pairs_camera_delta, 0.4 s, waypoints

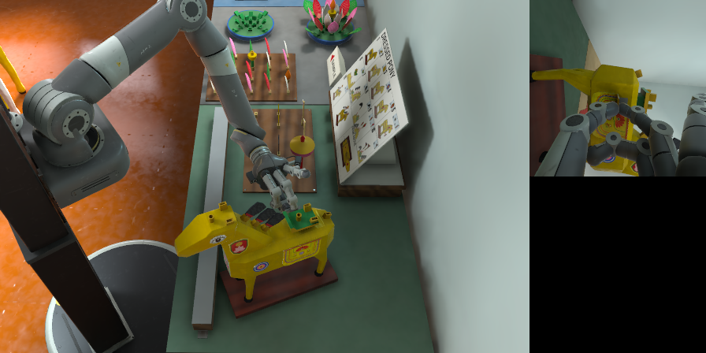R 73 83 1315, 43 73 -53, 4 -60 -80, 0, tips 0 -10 174, 30 121 160, 0 9 176, -30 -25 119. Base. Camera 1266, -1 -63 -78

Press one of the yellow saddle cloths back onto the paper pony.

position x=+0 y=+3 z=+2 rotation rx=-6.4 ry=+1.5 rz=-1.7 thumb thumb_x=+0 thumb_y=+6 thumb_z=-3 index index_x=+0 index_y=+4 index_z=-4 middle middle_x=+0 middle_y=-7 middle_z=-3 ring ring_x=+0 ring_y=+0 ring_z=-1
